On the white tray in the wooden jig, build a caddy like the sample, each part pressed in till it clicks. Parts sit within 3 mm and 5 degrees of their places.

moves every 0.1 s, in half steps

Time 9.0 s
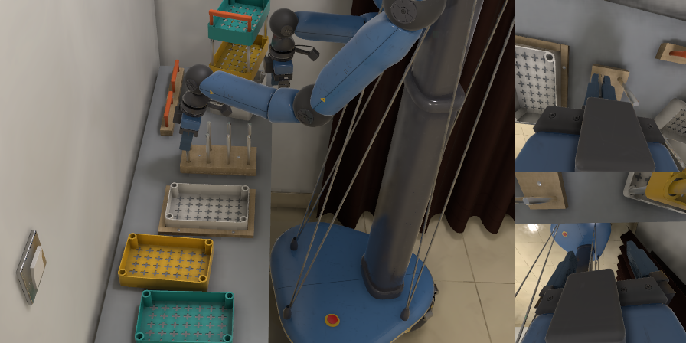C544 R523776616500600500485500599094e601723631 L458793578479598500502500600008e539723538

hold
L500496500
L500474500
L499452498
L499442484
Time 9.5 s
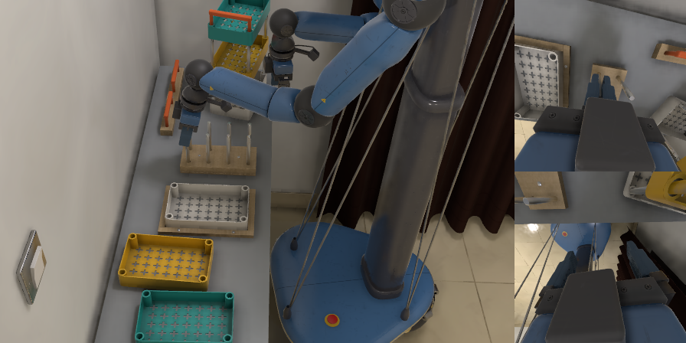C544 R523777616500600500485500599094e601723631 L458788578479598500502500600008e539723538

L496446464
L491464434
L487484408
L486494396500498500500
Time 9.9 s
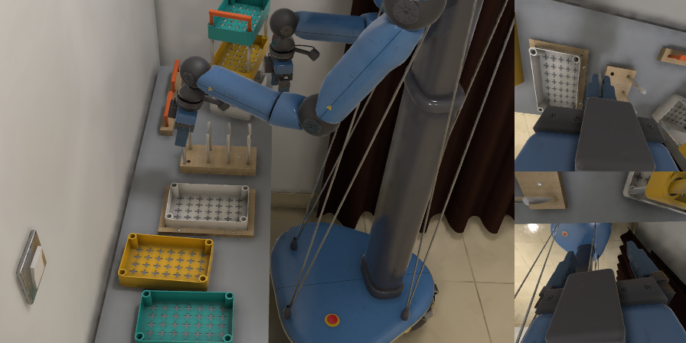C544 R523777616500600500485500599094e601723631 L457780564479598500502500600008e542726532

L483494394
L484496396500500500500
L485496398
L485494398
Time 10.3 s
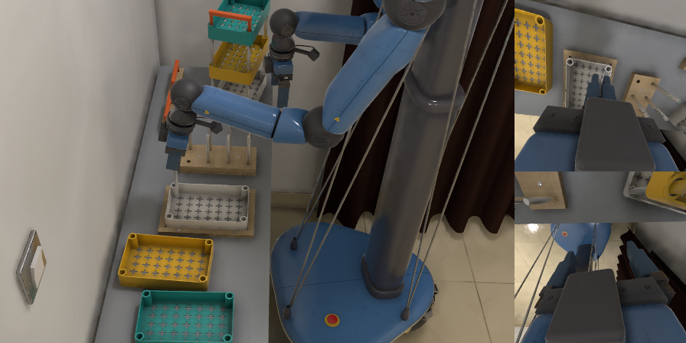C544 R523776616500600500485500599094e601723631 L453779541479598501502499600008e543727524

L486496402
L489508422
L494518450
L497518476
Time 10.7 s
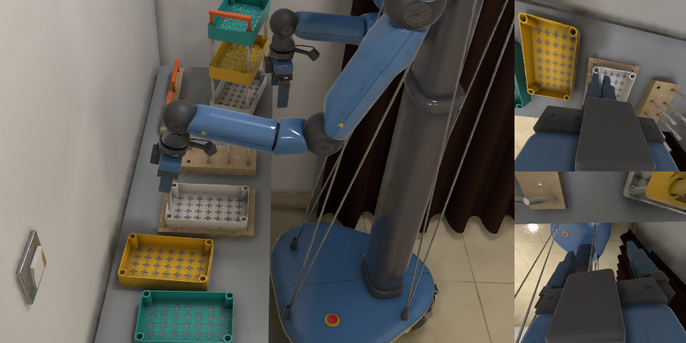C544 R523776616500600500485500599094e601723631 L451780524480598501502499600008e543728519

L498514494
hold
hold
hold
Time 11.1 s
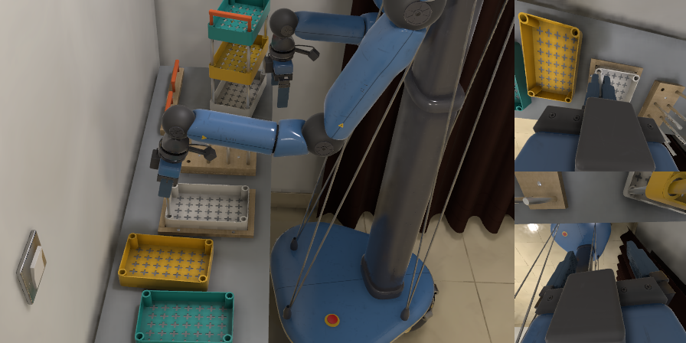C544 R523776616500600500485500599094e601723631 L451782523479598500502500600008e543728519

L500500500
hold
hold
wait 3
L498502501
